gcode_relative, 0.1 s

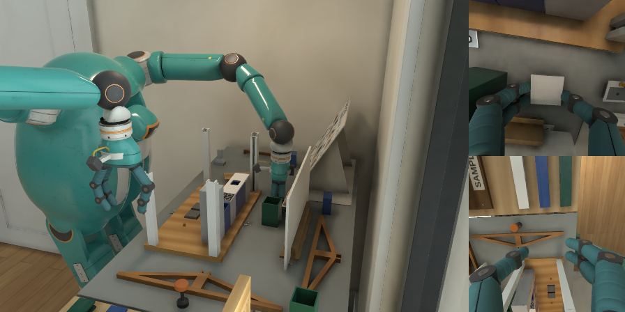R 319 -350 208, 0 0 -100, -100 -1 0, 57, tips 0 -37 145, 12 37 146, -12 37 146. L 541 129 4, -1 1 -100, -10 100 1, 43, tips 0 30 145, 12 -30 147, -12 -31 146. Base. Camera 759 -970 584, -29 89 -35, 95 31 -1

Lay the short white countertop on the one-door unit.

T1 G91 G1 X0.0 Y0.0 Z0.0 A0.0 B0.0 C0.0 S57.3
T2 G91 G1 X-0.7 Y-1.2 Z15.6 A0.0 B0.0 C-0.5 S28.6
